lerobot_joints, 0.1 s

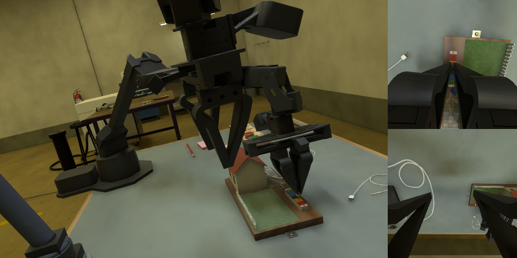R joints 61 10 81 -1 88 62, 264 -111 1007, 2 1 -100, 2 100 1, 66. L joints 50 47 51 6 76 133, 418 17 849, -2 -15 -99, -100 9 0, 4. Camera 196 -403 1109, 14 96 -24, 96 -20 -22
{"right_j1.pos": 60.9, "right_j2.pos": 9.7, "right_j3.pos": 80.9, "right_j4.pos": -1.0, "right_j5.pos": 88.4, "right_j6.pos": 61.9, "right_grip.pos": 100, "left_j1.pos": 49.5, "left_j2.pos": 46.5, "left_j3.pos": 51.3, "left_j4.pos": 6.5, "left_j5.pos": 76.3, "left_j6.pos": 132.8, "left_grip.pos": 6}

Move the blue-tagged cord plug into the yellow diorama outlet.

{"right_j1.pos": 60.9, "right_j2.pos": 9.7, "right_j3.pos": 80.9, "right_j4.pos": -1.0, "right_j5.pos": 88.4, "right_j6.pos": 61.9, "right_grip.pos": 100, "left_j1.pos": 49.5, "left_j2.pos": 46.5, "left_j3.pos": 51.7, "left_j4.pos": 6.5, "left_j5.pos": 75.9, "left_j6.pos": 132.8, "left_grip.pos": 0}
